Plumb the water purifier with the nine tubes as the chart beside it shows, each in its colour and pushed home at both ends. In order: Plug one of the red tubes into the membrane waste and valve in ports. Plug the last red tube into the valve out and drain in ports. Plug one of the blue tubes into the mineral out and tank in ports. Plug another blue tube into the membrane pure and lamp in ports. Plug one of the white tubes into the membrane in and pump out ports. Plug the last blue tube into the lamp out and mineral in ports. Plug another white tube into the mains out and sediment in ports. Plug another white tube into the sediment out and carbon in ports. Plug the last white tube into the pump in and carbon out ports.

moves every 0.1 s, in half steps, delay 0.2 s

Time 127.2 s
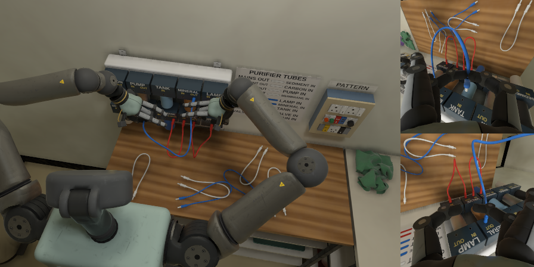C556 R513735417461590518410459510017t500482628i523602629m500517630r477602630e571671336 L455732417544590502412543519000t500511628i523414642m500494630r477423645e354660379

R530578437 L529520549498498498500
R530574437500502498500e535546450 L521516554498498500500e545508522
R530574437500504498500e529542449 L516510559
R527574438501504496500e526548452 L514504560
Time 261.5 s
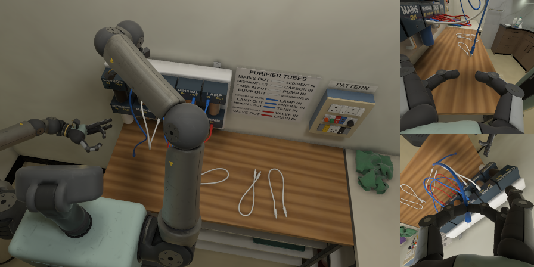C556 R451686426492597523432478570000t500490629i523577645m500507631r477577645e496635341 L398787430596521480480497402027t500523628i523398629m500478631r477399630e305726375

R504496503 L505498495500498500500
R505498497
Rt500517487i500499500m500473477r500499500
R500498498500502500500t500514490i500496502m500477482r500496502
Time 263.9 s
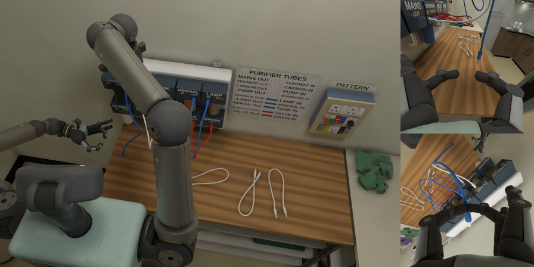C556 R449685430493597525437477574000t500490629i523577646m500507631r477577646e487636344 L399787431596520481482494402027t500523628i523398629m500478631r477399630e306727375

hold
hold
hold
hold
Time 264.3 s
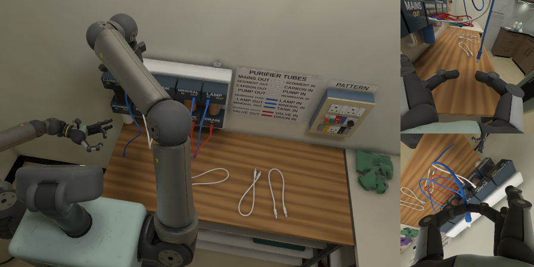C556 R449685430493597525437477574000t500490629i523577646m500507631r477577646e487636344 L399787431596520481482494402027t500523628i523398629m500478631r477399630e306727375

hold
hold
hold
hold
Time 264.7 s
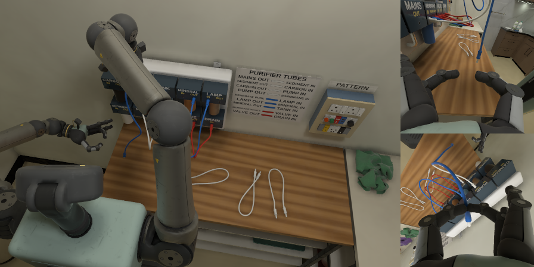C556 R449685430493597525437477574000t500490629i523577646m500507631r477577646e487636344 L399787431596520481482494402027t500523628i523398629m500478631r477399630e306727375

hold
hold
hold
L523494480505504505500
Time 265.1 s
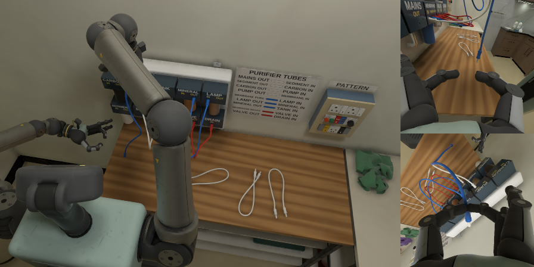C556 R449685430493597525437477574000t500490629i523577646m500507631r477577646e487636344 L399787431596520481482494402027t500523628i523398629m500478631r477399630e306727375

L545490462511508508500
L564490450514510513500
R503498495 L573492446515510515500
L565496454514510511500
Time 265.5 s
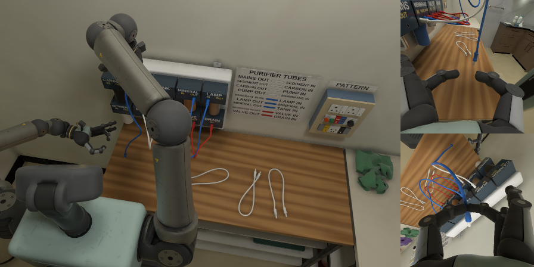C556 R449685430493597524437477574000t500490629i523577646m500507631r477577646e487636344 L405786426594525478478498402027t500523628i523398629m500478631r477399630e305725375

L545502471509506508500
L523502486
L509498494
hold
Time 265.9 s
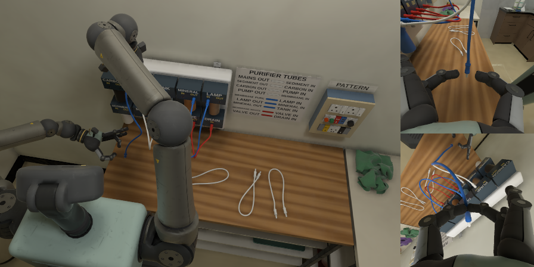C556 R449685430493597525437477574000t500490629i523577646m500507631r477577646e487636344 L417787418591534476473503404027t500523628i523398629m500478631r477399630e307723378

L501498496
hold
hold
hold
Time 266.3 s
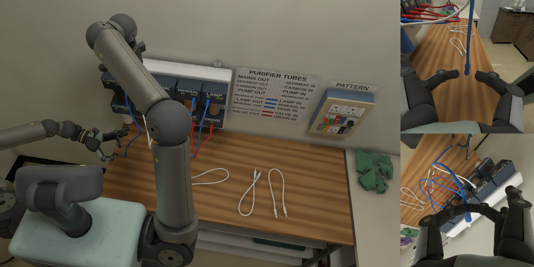C556 R449685430493597525437477574000t500490629i523577646m500507631r477577646e487636344 L417787417591534476473503404027t500523628i523398629m500478631r477399630e307723378

hold
L500500500
hold
hold
hold
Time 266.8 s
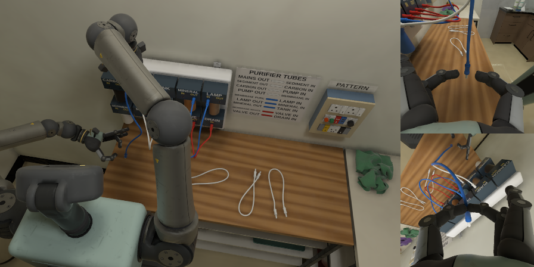C556 R449685430493597525437477574000t500490629i523577646m500507631r477577646e487636344 L417787418591534476473503404027t500523628i523398629m500478631r477399630e308723378

L522502492502502500500
L539504488
L539506488502500500500
L531508490t500499501m500502500
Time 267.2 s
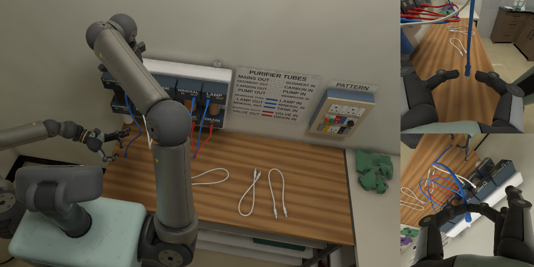C556 R449685430493597525437477574000t500490629i523577646m500507631r477577646e487636344 L420787417590535475472504404027t500523628i523398629m500478631r477399630e308723379

L520506492
L511502494t500499500
L507500495t500499500
hold
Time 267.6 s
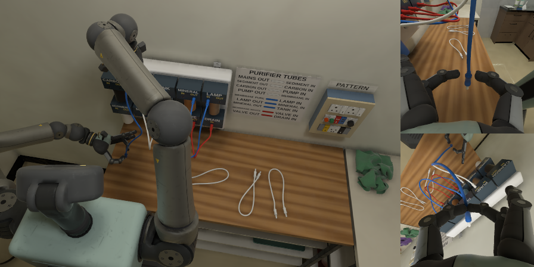C556 R449685430493597524437477574000t500490629i523577646m500507631r477577646e487636344 L426789416590535475472504404025t500522629i523398629m500480631r477399630e311725381

hold
Lt500499500m500502500
Lt500495500m500505500
Lm500505500
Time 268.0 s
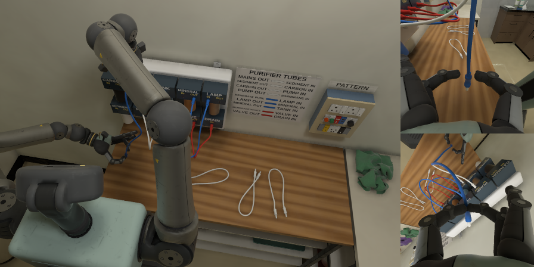C556 R449685430493597525437477574000t500490629i523577646m500507631r477577646e487636344 L426789415590535475472504404024t500522629i523398629m500480631r477399630e311726382

Lm500505500
Lt500496500m500505500
Lm500505500
Lt500496500m500505500
